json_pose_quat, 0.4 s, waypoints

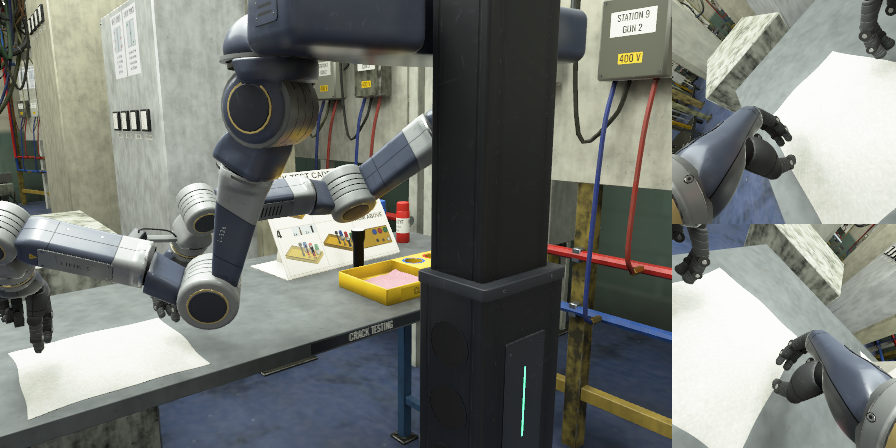R 405 270 68, 0 0 -100, 99 13 0, 21, tips 14 29 124, 24 65 125, 7 64 125, -10 40 66, -21 39 59. L 415 486 66, 0 0 -100, -98 22 0, 20, tips 15 -29 124, 23 -64 125, 6 -64 125, -10 -40 66, -21 -39 60. Base. Camera -562 563 420, 80 -56 -20, -58 -82 -2
{"right": {"position": [0.405, 0.270, 0.068], "rotation": [0.001, -0.659, -0.752, -0.003], "gripper": 0.021, "thumb": [0.014, 0.029, 0.124], "index": [0.024, 0.065, 0.125], "middle": [0.007, 0.064, 0.125], "ring": [-0.010, 0.040, 0.066], "little": [-0.021, 0.039, 0.059]}, "left": {"position": [0.415, 0.486, 0.066], "rotation": [0.001, 0.626, -0.780, 0.000], "gripper": 0.020, "thumb": [0.015, -0.029, 0.124], "index": [0.023, -0.064, 0.125], "middle": [0.006, -0.064, 0.125], "ring": [-0.010, -0.040, 0.066], "little": [-0.021, -0.039, 0.060]}, "base": [0.000, 0.000, 0.000]}

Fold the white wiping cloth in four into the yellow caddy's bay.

{"right": {"position": [0.424, 0.273, 0.069], "rotation": [0.000, -0.638, -0.770, -0.001], "gripper": 0.032, "thumb": [0.015, 0.023, 0.124], "index": [0.024, 0.071, 0.125], "middle": [0.007, 0.070, 0.125], "ring": [-0.010, 0.040, 0.067]}, "left": {"gripper": 0.021, "ring": [-0.010, -0.040, 0.067]}}
